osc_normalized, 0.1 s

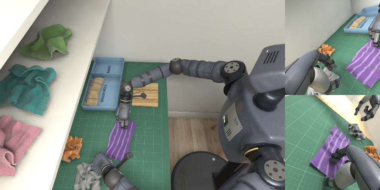R 585 -183 796, 1 3 -100, 16 99 3, 42, tips 15 18 124, 24 75 125, 6 75 125, -10 40 66, -21 39 59. L 648 96 894, -1 -31 -95, -81 56 -17, 29, tips 15 -25 124, 23 -69 125, 7 -69 125, -10 -40 66, -22 -39 59. Base. Camera 463 447 1840, 3 -63 -78, -100 -4 0

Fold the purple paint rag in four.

[-0.001, 0.010, -0.001, -0.005, 0.000, 0.014, 0.42, 0.006, 0.021, -0.007, -0.001, -0.013, -0.006, 0.000, -0.013, -0.006, 0.000, 0.000, 0.000, 0.000, 0.000, -0.006, 0.000, 0.000, 0.000, 0.000, 0.000, 0.000, 0.38, 0.000, 0.000, 0.000, 0.000, 0.000, 0.000, 0.000, 0.000, 0.000, 0.000, 0.000, 0.000, 0.000, 0.000, 0.000, 0.000, 0.000, 0.000]
